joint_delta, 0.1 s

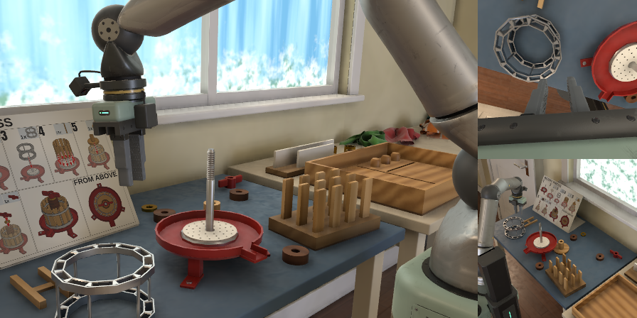R joints 56 30 3 86 0 69 12, 363 -435 219, -3 9 -100, -91 -42 -1, 27. Torso joints 490. Base. Camera 787 207 434, -70 -67 -23, -70 71 3

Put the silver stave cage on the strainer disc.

R482592508401511590511540 B500500500
